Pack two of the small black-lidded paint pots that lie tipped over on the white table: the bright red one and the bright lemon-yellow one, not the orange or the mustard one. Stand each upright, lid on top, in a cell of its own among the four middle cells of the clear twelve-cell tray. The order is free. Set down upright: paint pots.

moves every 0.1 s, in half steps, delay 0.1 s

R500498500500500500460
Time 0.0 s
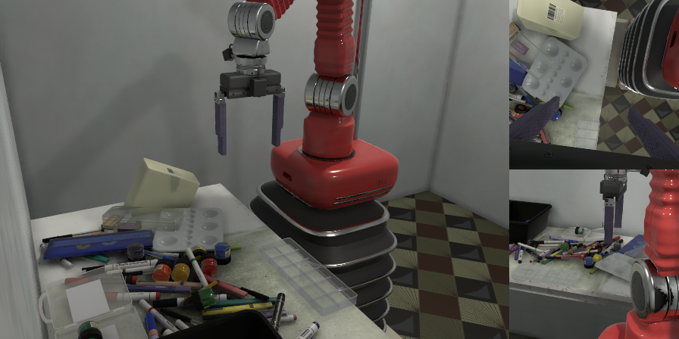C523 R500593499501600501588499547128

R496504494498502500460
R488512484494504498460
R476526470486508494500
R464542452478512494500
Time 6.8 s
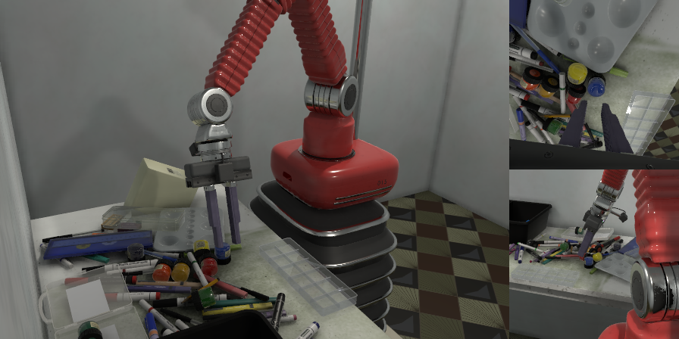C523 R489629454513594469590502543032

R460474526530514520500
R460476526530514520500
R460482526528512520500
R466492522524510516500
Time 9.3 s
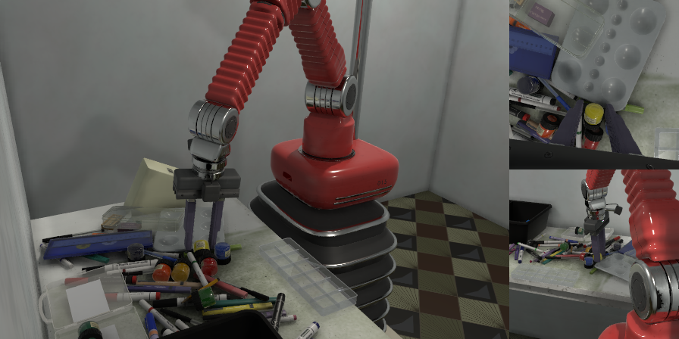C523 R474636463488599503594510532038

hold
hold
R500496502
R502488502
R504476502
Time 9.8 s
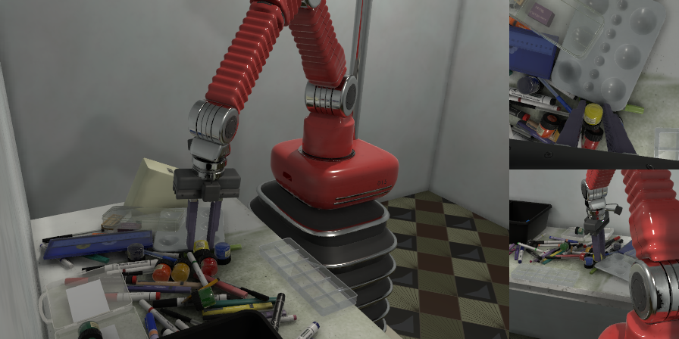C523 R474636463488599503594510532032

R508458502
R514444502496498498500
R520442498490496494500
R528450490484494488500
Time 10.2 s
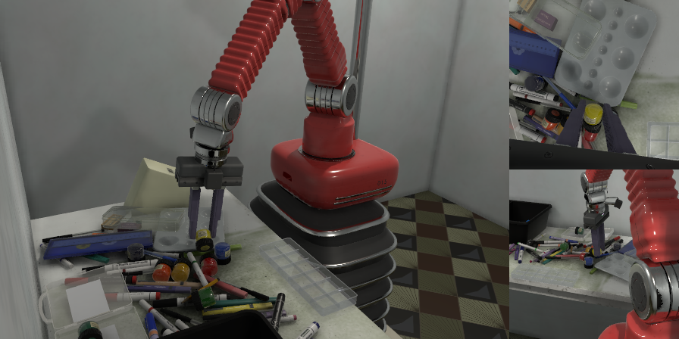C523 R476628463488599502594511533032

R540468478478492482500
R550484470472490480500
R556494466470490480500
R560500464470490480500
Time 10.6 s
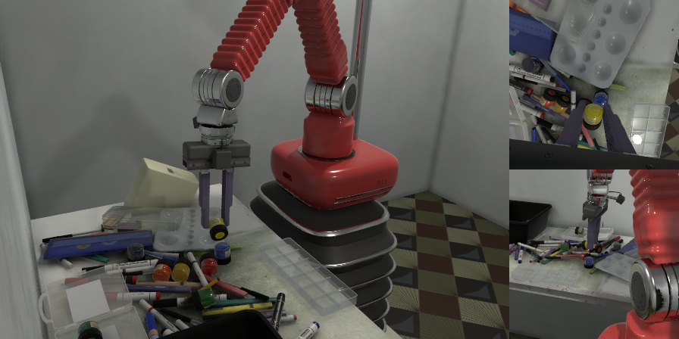C523 R485621459500599486593505537032

R556516466472490482500
R548532470474490482500
R536552478476492484500
R526564484480494488500
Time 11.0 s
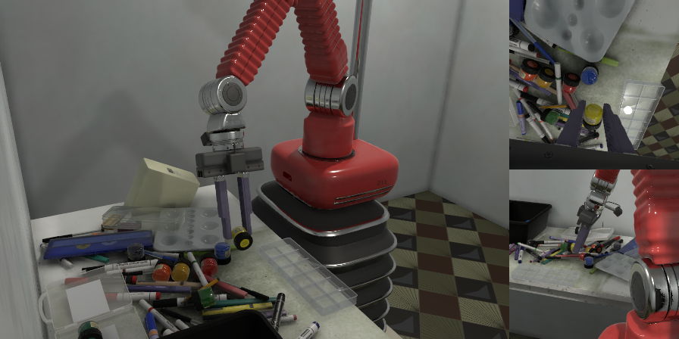C523 R497625452515593467590501543032

R516560490486496492500
R508550496492498496500
R502534500
R502520500498500500514
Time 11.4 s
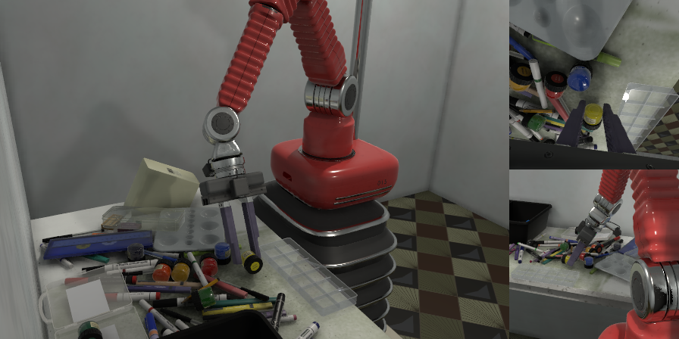C523 R501637449522588457589500546032

hold
R500500500
hold
hold
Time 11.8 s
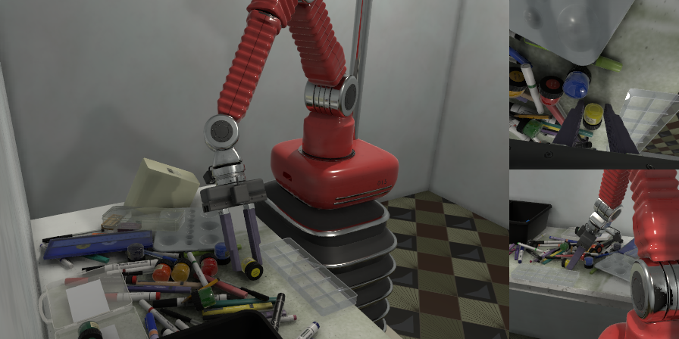C523 R501640449522587457589500546042

hold
hold
hold
hold
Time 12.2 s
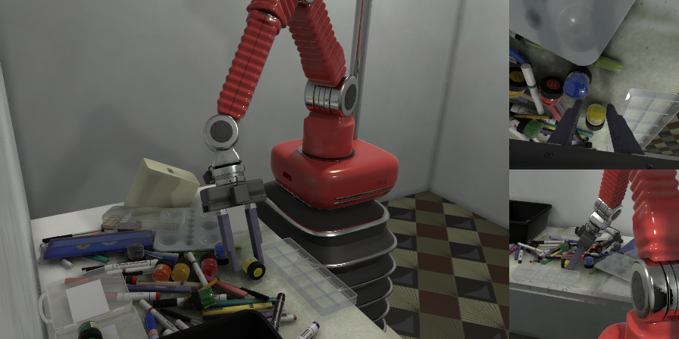C523 R501640449522587457589500546046

hold
R502498500506500502500
R502498498512500504500
R504498496518500508500
R504496496524500512500
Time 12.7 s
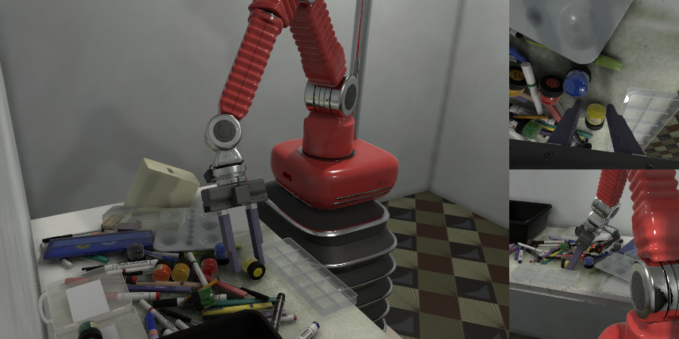C523 R501640449521590461589500546046

R506496494530500516500
R504498494532500516500
R504498494532500516500
R504496494532500516500
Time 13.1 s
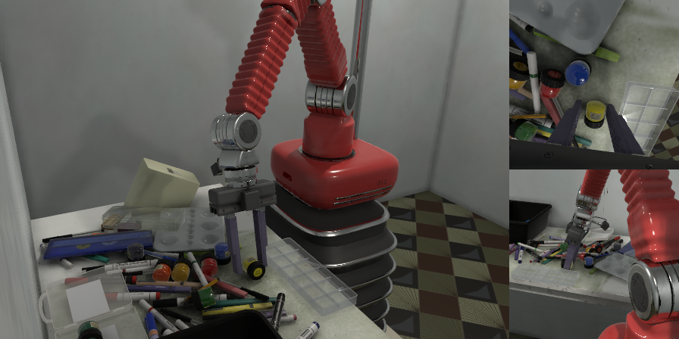C523 R502640448511597480589499546046

R504498494532500518500
R504498494532500518500
R504498496532500516500
R504498496532498516500
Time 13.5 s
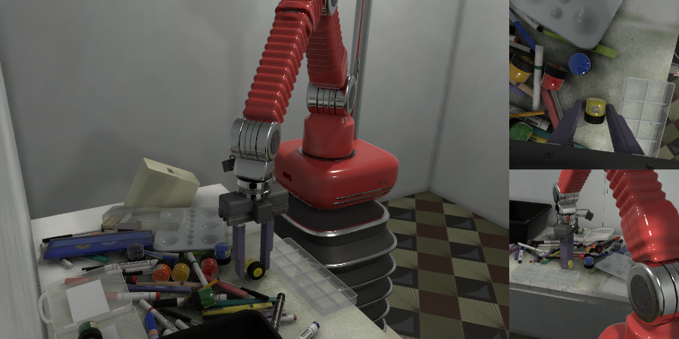C523 R503640446498600504589500546046

R504498494534498516500
R506498494534500518500
R506498496532500518500
R504498496530500516500
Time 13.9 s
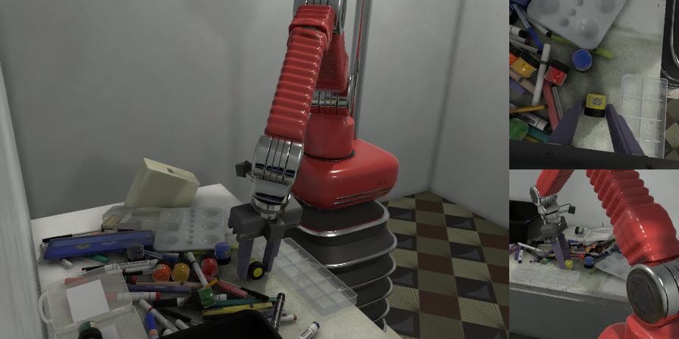C523 R504640445486595528588499547046

R504498496530500516500
R504498496528500516500
R504498496522500512500
R502498498514500506500
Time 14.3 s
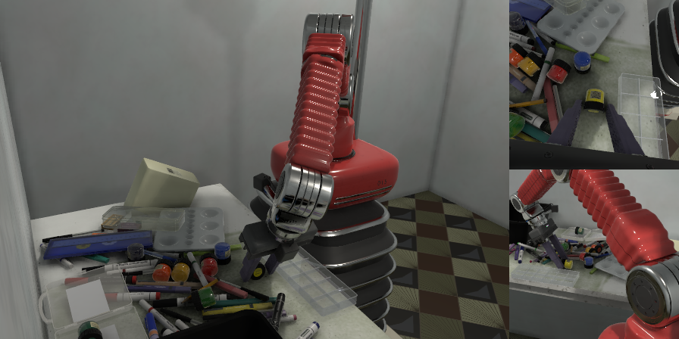C523 R505639444475584548588500547046

R500498500508498502500
hold
hold
hold
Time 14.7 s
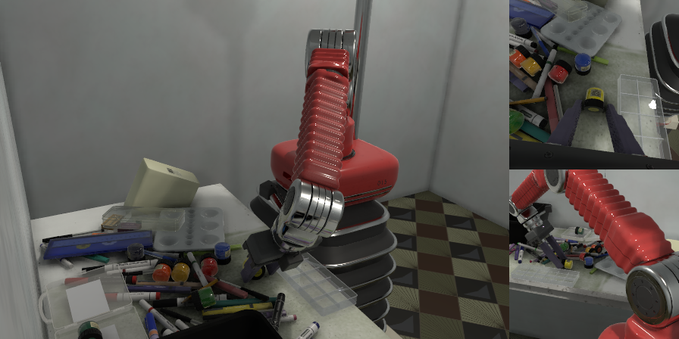C523 R505639444472580554588499547046

hold
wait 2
R498500502
hold
R500498500
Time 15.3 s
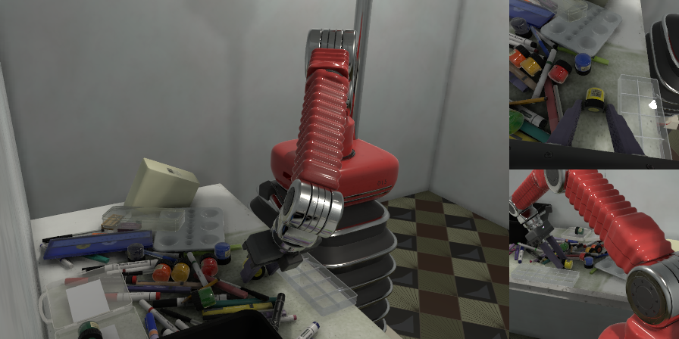C523 R505640444472580554588499547046

hold
R500498500500500500460
R500498502500500500460
R500498502500500500460
hold
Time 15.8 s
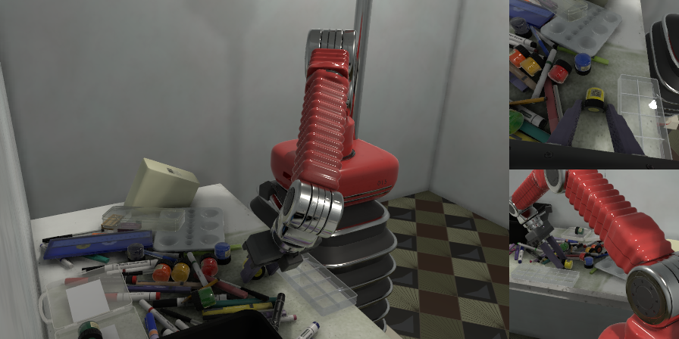C523 R505640444472580554588499547046

R500496500500500500460
R500496500500500500490
R498496500498502500490
R498488500496504502490
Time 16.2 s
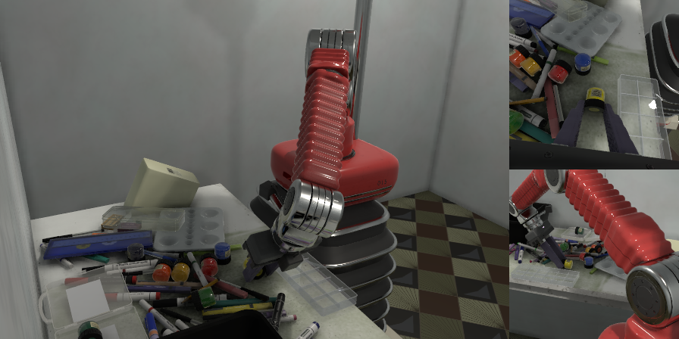C523 R505640444472580554588499547036

R500478500492508504500
R502470500484512506500
R502466500476518506500
R504468498472522508500
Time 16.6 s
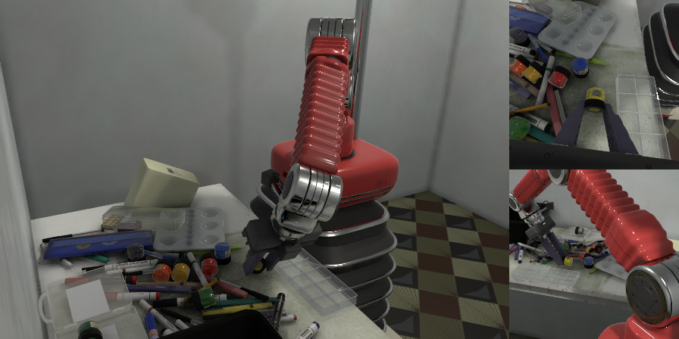C523 R505635444473583548591506540036

R506474498472522508500
R508478500472522508500
R508482500472522508500
R510488500472522508500
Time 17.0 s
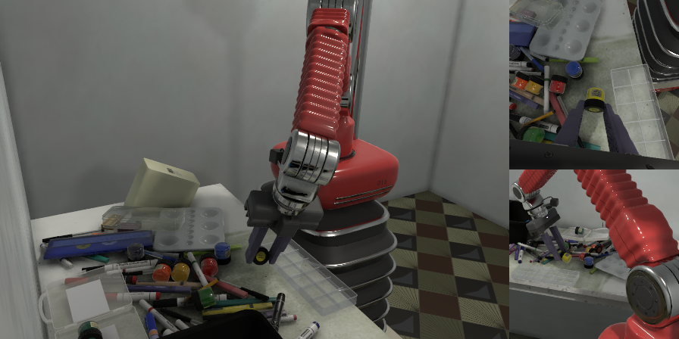C523 R506630443475591534596519521036

R512492502472522508500
R514492502470524508500
R514492502470524508500
R514492502472522508500
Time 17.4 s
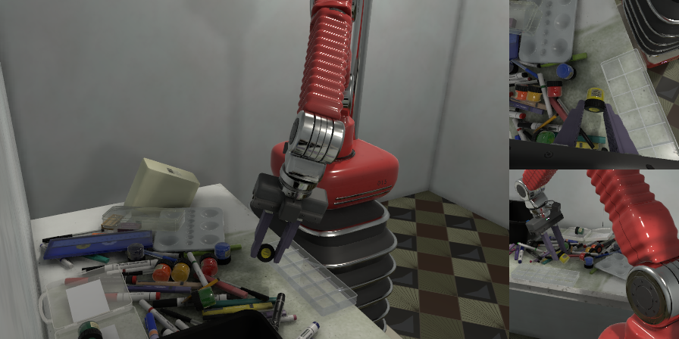C523 R509629444473595518596528499036

R514494504472522508500
R512494504472522508500
R512494502472522508500
R514494502472522508500
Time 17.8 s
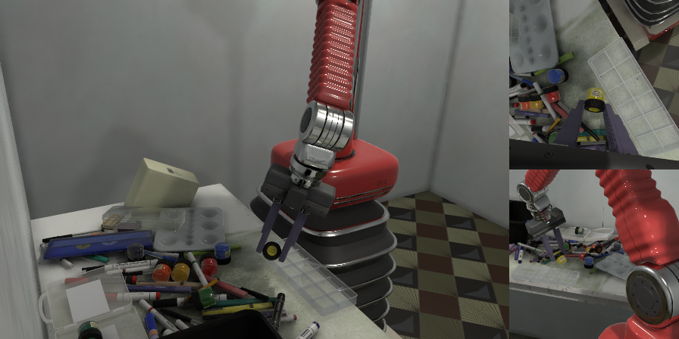C523 R512628444469595503592531477036

R514494502472522510500
R514494504472522510500
R514494502472522508500
R514494502472522508500
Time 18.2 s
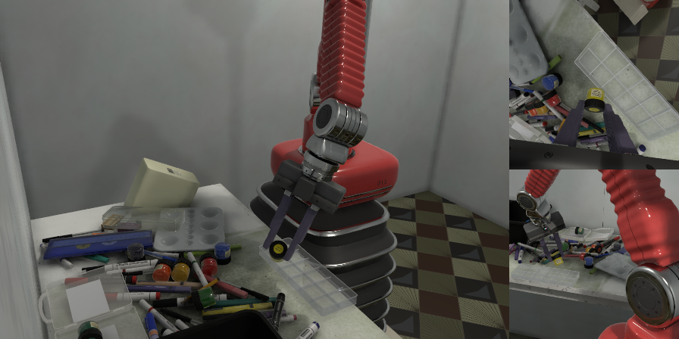C523 R515628445461591489584530455036

R512494504472524508500
R514494502470524508500
R512494502470522508500
R512496504472522510500
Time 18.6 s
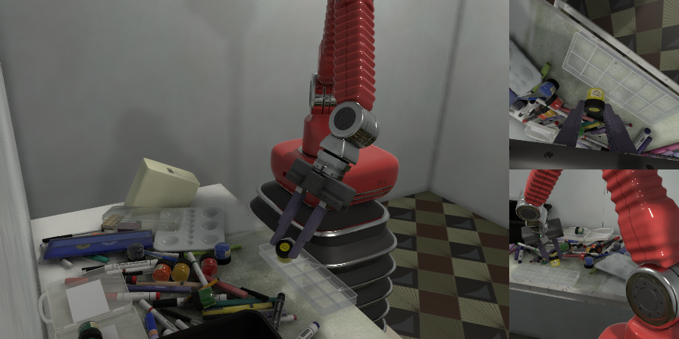C523 R518627445452585477573523436036

R510498504472524508500
R508500504472524508500
R508502506472524508500
R508502506472522510500
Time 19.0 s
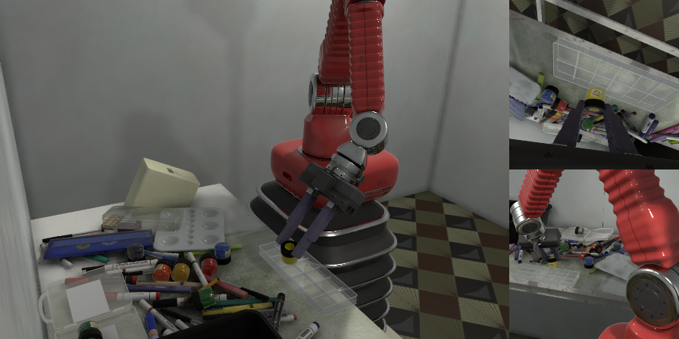C523 R520627446442576469559513420036

R508502506474520508500
R504500504480516506500
R502498502488510504500
R502498500494506502500
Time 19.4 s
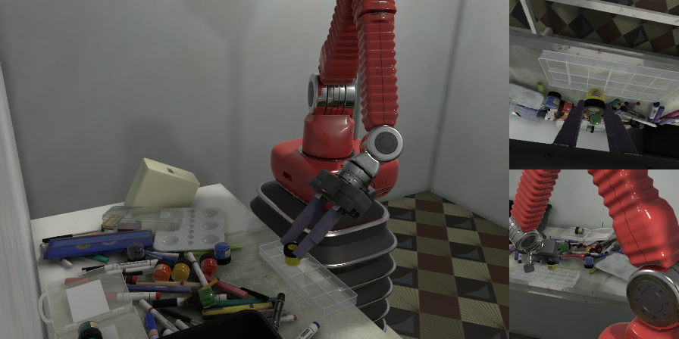C523 R521628447434567465548502412036

hold
hold
hold
R498500502498500502500
R498506502
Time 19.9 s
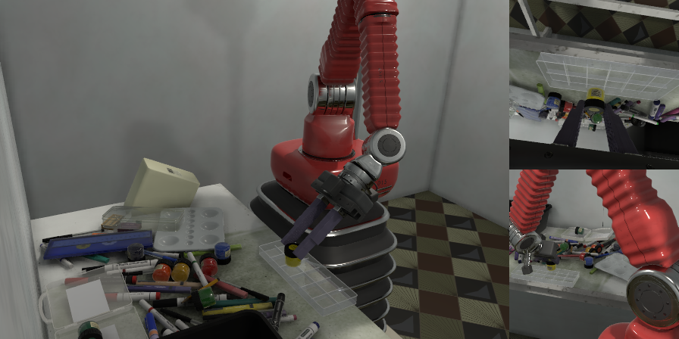C523 R521628447433565465546500411036

R498512502498500504500
R496516502
R498520502500500502500
R498518500
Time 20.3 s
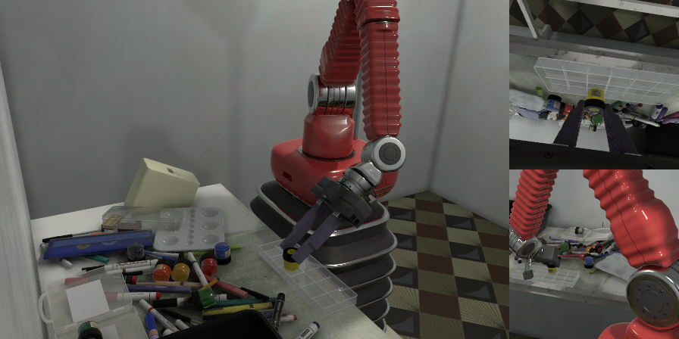C523 R521631447431563464546500411036

R500514500
R500508500500500500514
R500502500500500500510
hold
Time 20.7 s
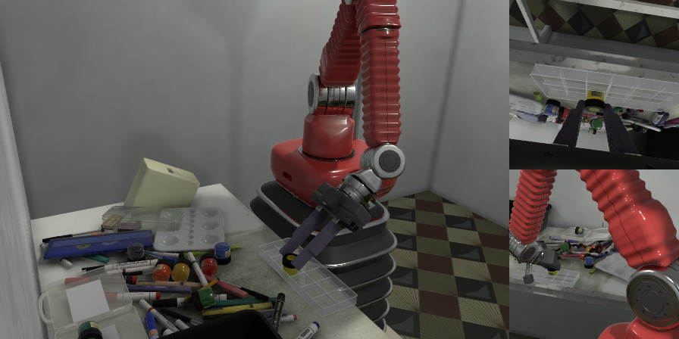C523 R521634447431563465546501411036

hold
hold
hold
hold
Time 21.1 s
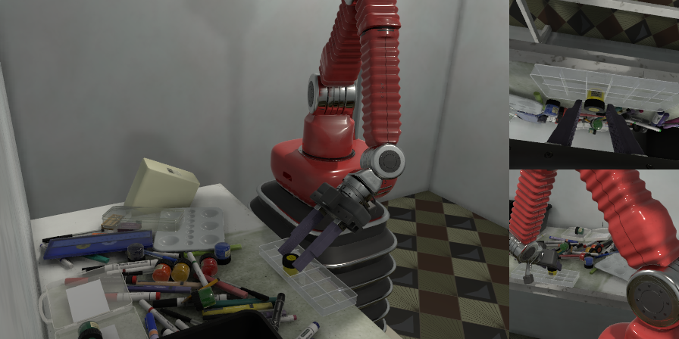C523 R521634447431563465546501411046

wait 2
R502484502
R504470504500500498500
R494460506504502492500
R478460506508506484500
R460468504510510476500
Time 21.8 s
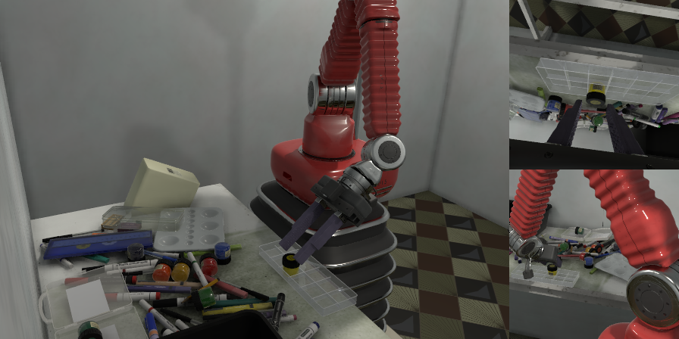C523 R520629448433565466546500411046

R446482502514514470497
R440490500514514466500
R438494498514514466500
R438496498514512466500
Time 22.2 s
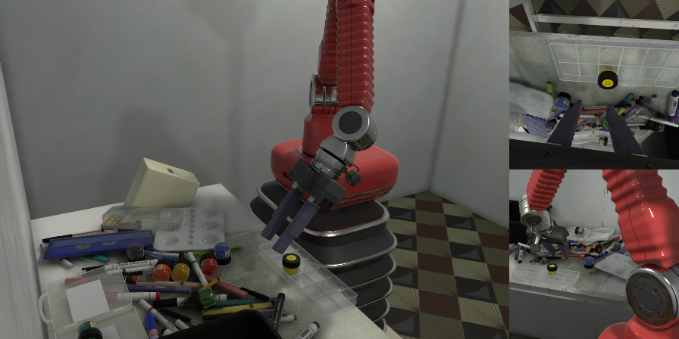C523 R510625448446581478537500407046

R440498500514512466500
R440498502514512468500
R440498500516512468500
R440498500516514466500
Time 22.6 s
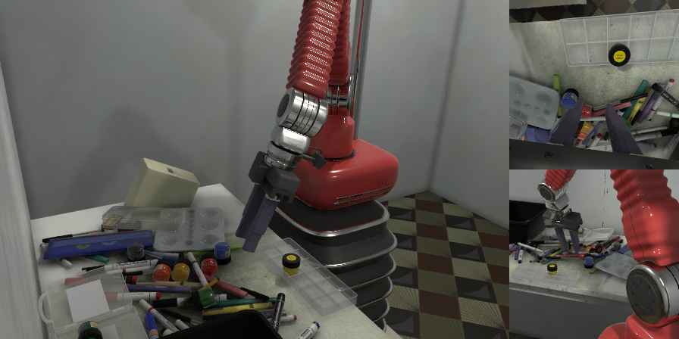C523 R497625448466594492528502404043

R442498500514514466500
R448506500512510470500
R456516502510508476500
R470522502506506484500
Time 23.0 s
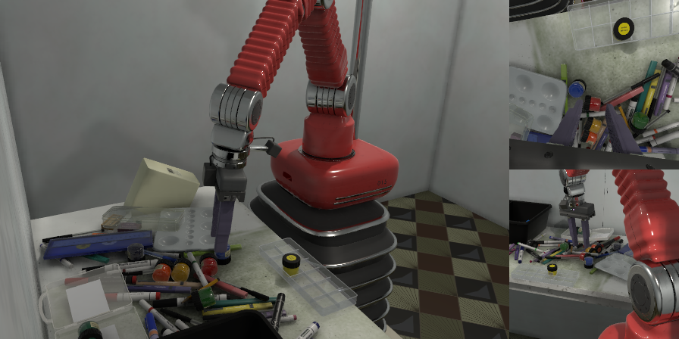C523 R484625448490599505520506402043

R486522502504504492500
R496512500
hold
hold
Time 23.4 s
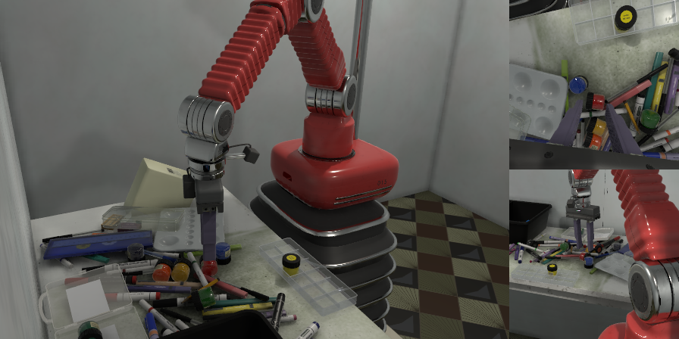C523 R480630448499600509517509402043

hold
R502506500
R502516502498500502500
R504528502
R502530502498500500460
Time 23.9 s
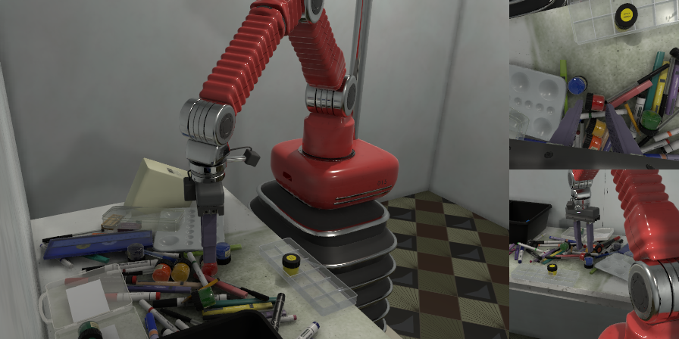C523 R481632448498600508517508402043

R500524502500500500460
R500514502500500500460
hold
R500500500500500500463
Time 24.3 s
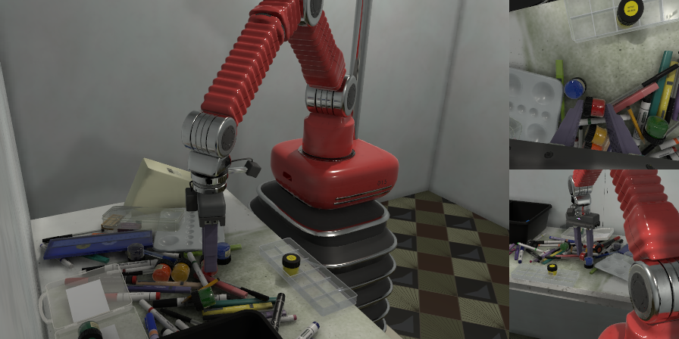C523 R481637448498600508517508402037

hold
hold
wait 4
R502490500500498500500
R504476500500494500500
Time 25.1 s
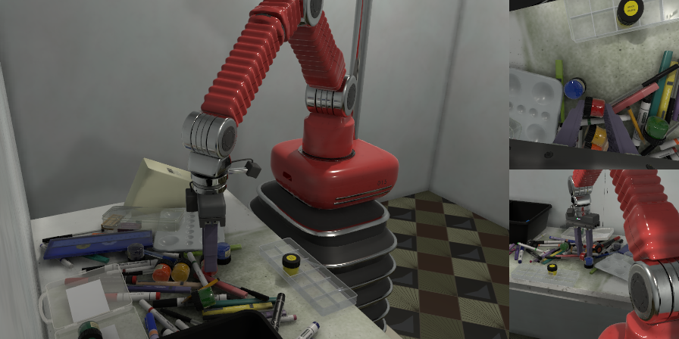C523 R481637448498600508517508402036

R514462498500486500500
R526458494500478500500
R540468490500470500500
R550486488500464500500
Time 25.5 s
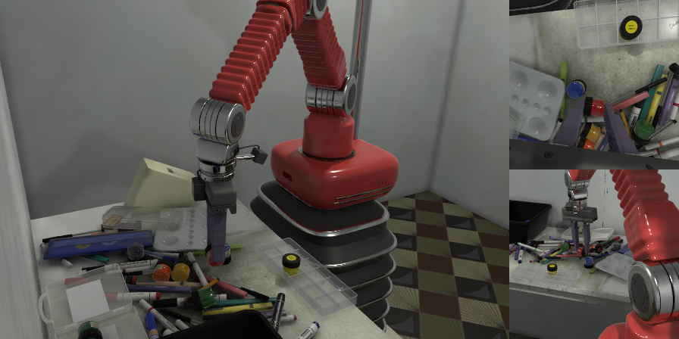C523 R485630447497600507530508405036

R550504488500464500500
R540518490500468500500
R526526494500478498500
R514532496500488498500
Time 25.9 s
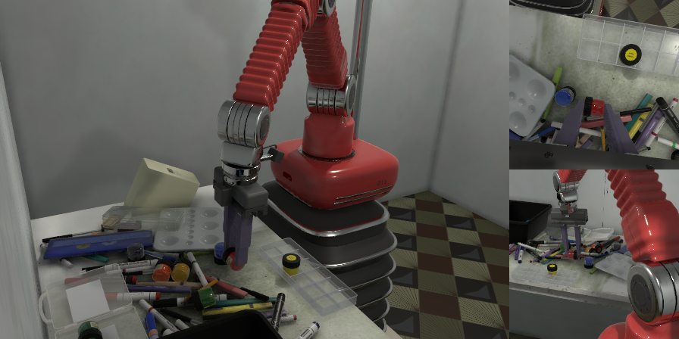C523 R495632445495600506553508415036

R506528498
R502516500498498500530
R500506500
hold
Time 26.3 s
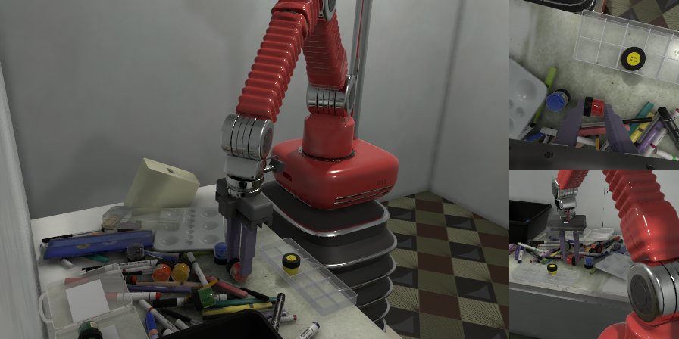C523 R496637445495600505556507417036

hold
hold
hold
hold
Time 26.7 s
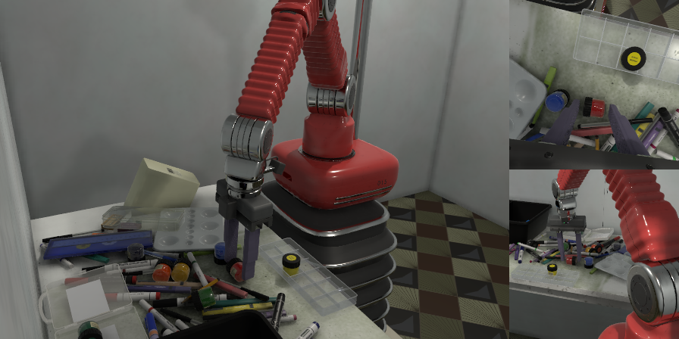C523 R496637445495600505556507417059

hold
hold
hold
R498498500502476500500
R498498500504448498500
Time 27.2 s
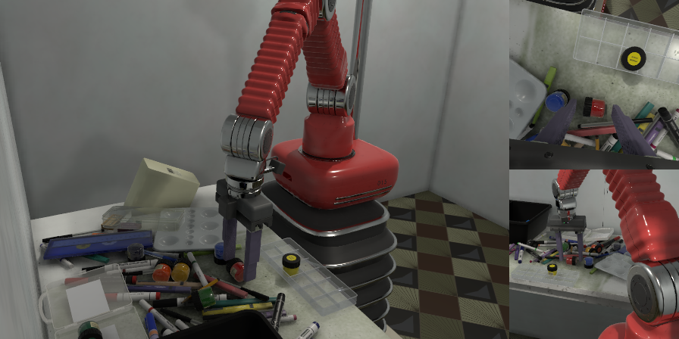C523 R496637445495600505558507419066

R500498500504428496500
R500496502504414496500
R500496502504406496500
R500498500506406496500
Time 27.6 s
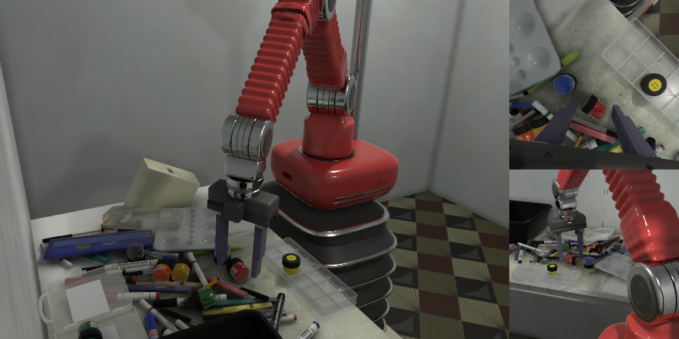C523 R496637445495600506593507463066

R500498500506406496500
R500498500504406496500
R500498500504416496500
R500498500504432496480
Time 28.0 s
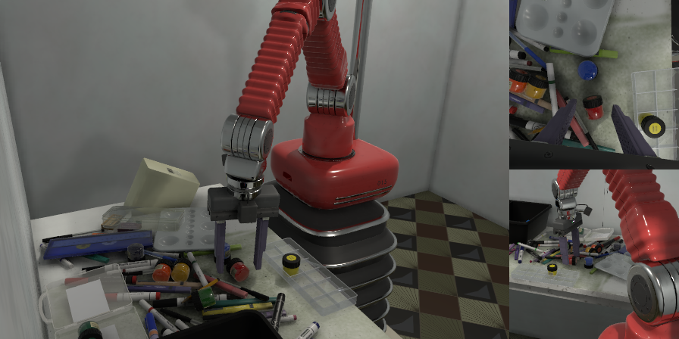C523 R496637445495600505595503532066

R500498502498458496500
R498500504492484494500
R496500504484496488500
R494502506476500482500
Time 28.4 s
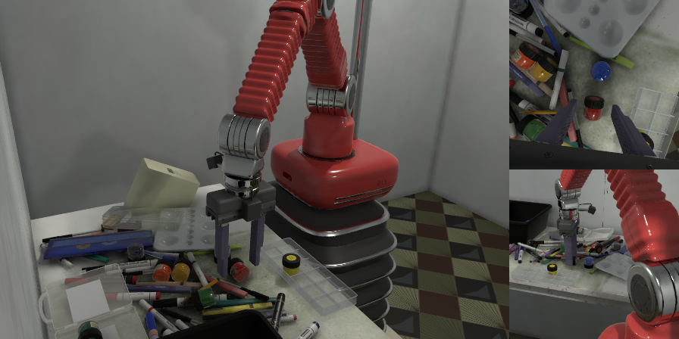C523 R496638445498600501583501556060

R494504508470500480500
R494504508468500478500
R492502508470500478500
R492502508470500480500
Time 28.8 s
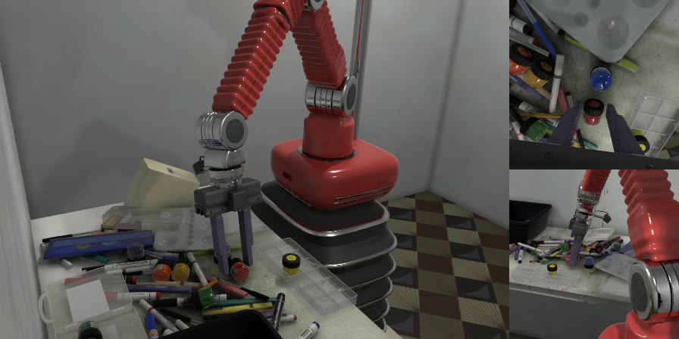C523 R495639446514597480583500556046

R494502506476500484500
R496500504482500488500
hold
R498498502496500498500
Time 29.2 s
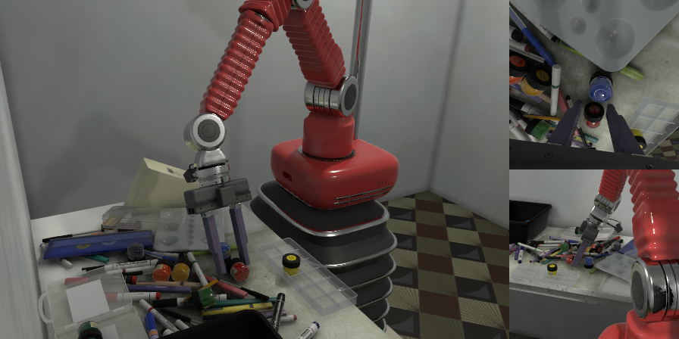C523 R494640447524590465583500556046

R500498500
hold
hold
hold
R502498500
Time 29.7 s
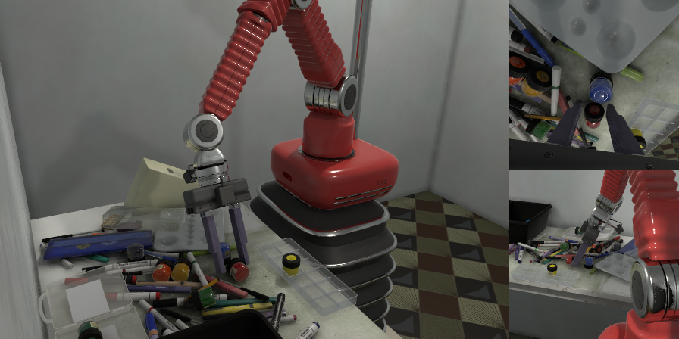C523 R493640447524590464583500556046

R504498498500498498460
R504498498500498498460
R500498500500500498460
hold
hold
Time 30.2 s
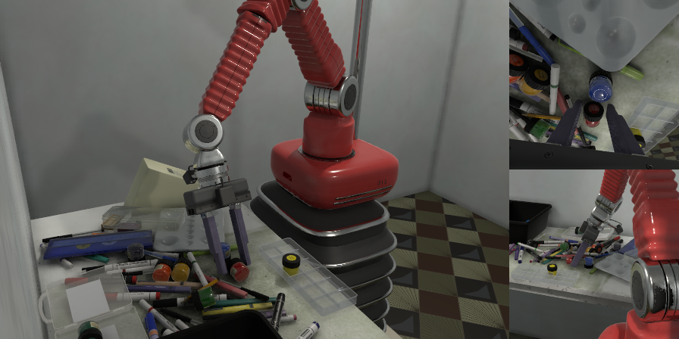C523 R494640447525590464583499556046

R500498500500500500463
R500496500
R500486500
R500472500500500502500
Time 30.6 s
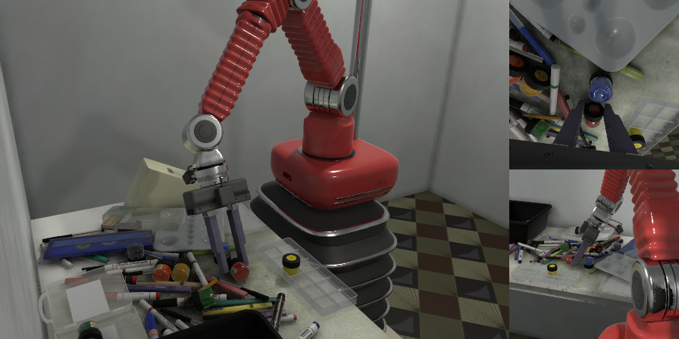C523 R494640447526590464583499556036

R502456500504500504500
R506446500508500506500
R512450500516498510500
R516458500522496516500
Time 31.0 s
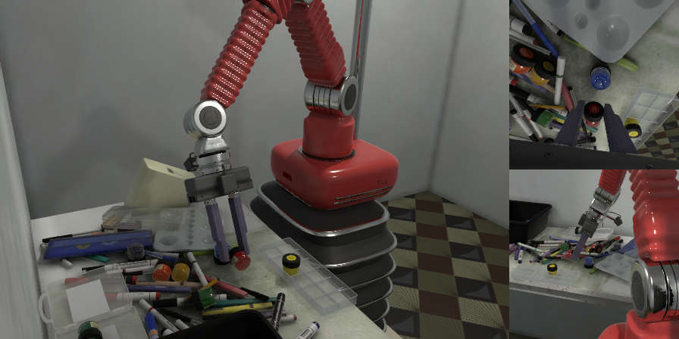C523 R495631447523591466583500556036

R522468500528496520500
R526474500530498524500
R532480498530498524500
R538486498530496524500
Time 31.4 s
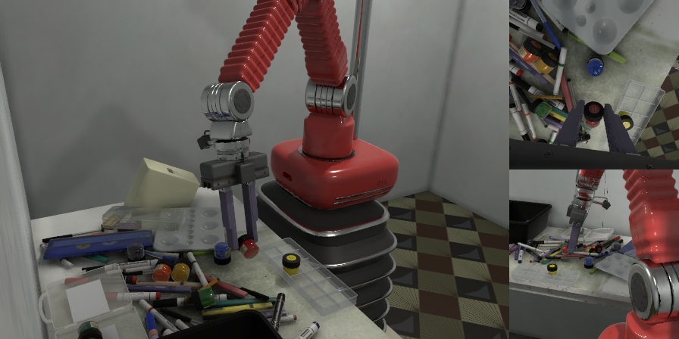C523 R499624447510598485581501558036

R542490498530496524500
R544492498530498524500
R546494498530498524500
R546494498530496524500
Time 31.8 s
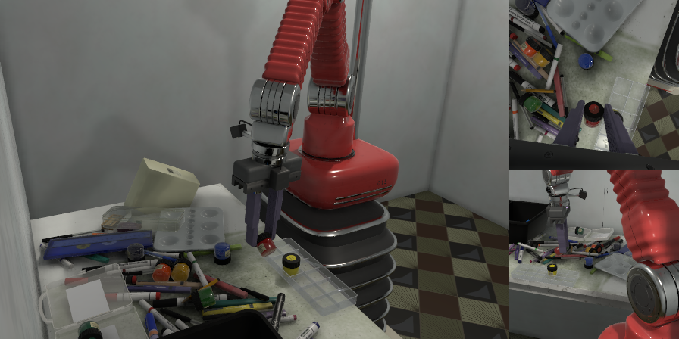C523 R508622447491599508580502561036

R546494498530496522500
R546494500532498522500
R546494500532498524500
R546494498530498524500
